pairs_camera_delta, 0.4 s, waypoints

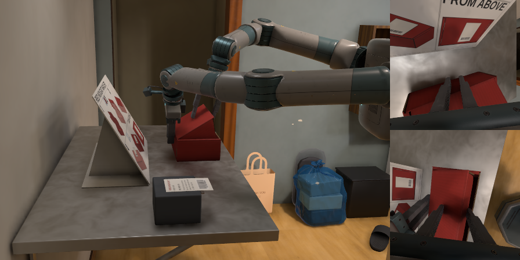R 28 -47 1430, -29 93 23, 95 24 22, 60. L -89 27 1422, -8 76 65, -12 -65 75, 22. Base. Camera 468, 2 -96 -27

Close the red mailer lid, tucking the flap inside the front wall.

R: position x=+7 y=+18 z=+6 rotation rx=-0.8 ry=-1.5 rz=+3.6 grip=-1 | L: position x=+0 y=+0 z=+0 rotation rx=+0.1 ry=-0.1 rz=-0.1 | base forward=+0 left=+0 turn_left=+0.0
